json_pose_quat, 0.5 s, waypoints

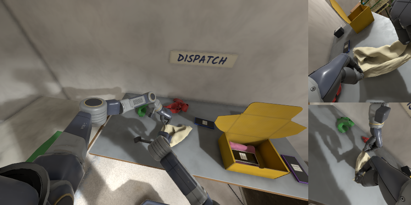R 423 35 80, 1 0 -100, 100 -8 1, 0, tips 14 38 125, 16 52 126, 7 45 63, -10 43 56, -22 42 51. L 592 20 63, 0 1 -100, -8 100 0, 0, tips 14 -41 125, 16 -54 126, 6 -45 63, -10 -42 56, -22 -42 51. Base. Head 10 42. Camera 116 15 684, 73 13 -67, 17 -98 0
{"right": {"position": [0.423, 0.035, 0.080], "rotation": [0.001, 0.734, 0.679, 0.003], "gripper": 0.000, "thumb": [0.014, 0.038, 0.125], "index": [0.016, 0.052, 0.126], "middle": [0.007, 0.045, 0.063], "ring": [-0.010, 0.043, 0.056], "little": [-0.022, 0.042, 0.051]}, "left": {"position": [0.592, 0.020, 0.063], "rotation": [0.000, -0.038, 0.999, 0.002], "gripper": 0.000, "thumb": [0.014, -0.041, 0.125], "index": [0.016, -0.054, 0.126], "middle": [0.006, -0.045, 0.063], "ring": [-0.010, -0.042, 0.056], "little": [-0.022, -0.042, 0.051]}, "base": [0.000, 0.000, 0.000], "head": [0.175, 0.735]}

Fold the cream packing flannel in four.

{"right": {"position": [0.416, 0.040, 0.147], "rotation": [0.037, 0.719, 0.693, 0.039], "thumb": [0.016, 0.054, 0.120], "index": [0.018, 0.039, 0.121], "ring": [-0.011, 0.043, 0.056], "little": [-0.021, 0.041, 0.052]}, "left": {"position": [0.596, 0.036, 0.129], "rotation": [0.001, -0.076, 0.997, 0.002], "thumb": [0.016, -0.052, 0.120], "index": [0.018, -0.043, 0.122], "ring": [-0.011, -0.042, 0.056], "little": [-0.021, -0.041, 0.052]}}
